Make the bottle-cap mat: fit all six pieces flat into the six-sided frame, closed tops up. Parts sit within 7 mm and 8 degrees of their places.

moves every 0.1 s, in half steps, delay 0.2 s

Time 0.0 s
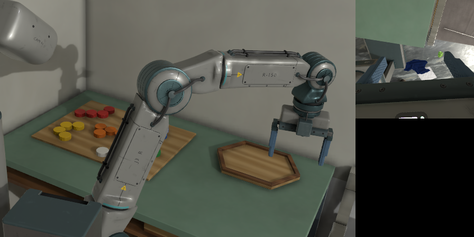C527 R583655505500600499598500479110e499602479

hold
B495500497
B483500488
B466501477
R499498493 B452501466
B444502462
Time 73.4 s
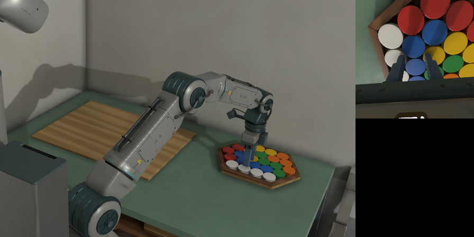C527 R576718599501600501545499589038e513633542

R470468471500500500512
R461456459
R451446451e450436462
R446442449
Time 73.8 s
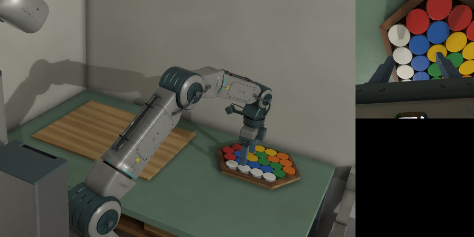C527 R573712596501600501545499590080e510627539

R441440444
R444440443
R452448450
R460458461
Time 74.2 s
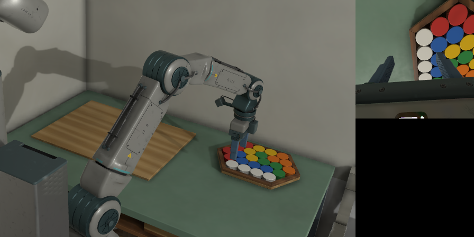C527 R562701586501600501544499590080e499614530

R471470473
R483482484
R493492492
hold
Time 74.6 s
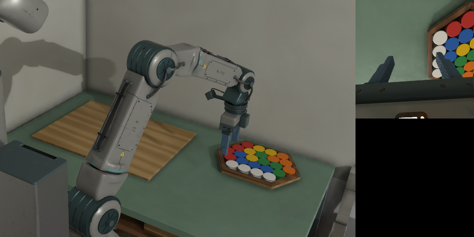C527 R553692577501600501544499590080e491606520

hold
hold
hold
hold
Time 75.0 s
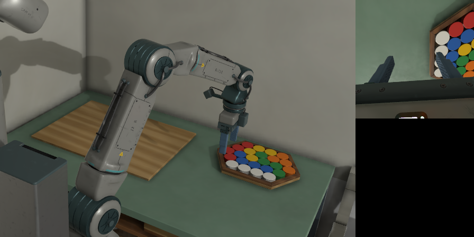C527 R553691576501600501544499590080e490605519

hold
hold
hold
hold
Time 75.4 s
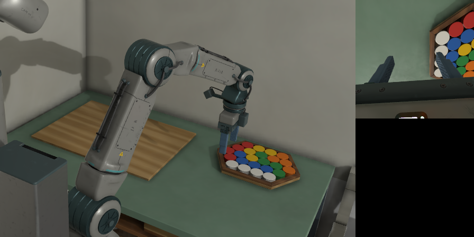C527 R553691576501600501544499590080e490605519

hold
hold
hold
hold
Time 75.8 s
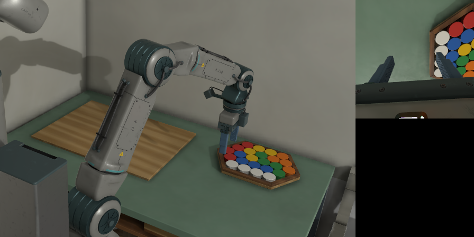C527 R553691576501600501544499590080e490605520

done
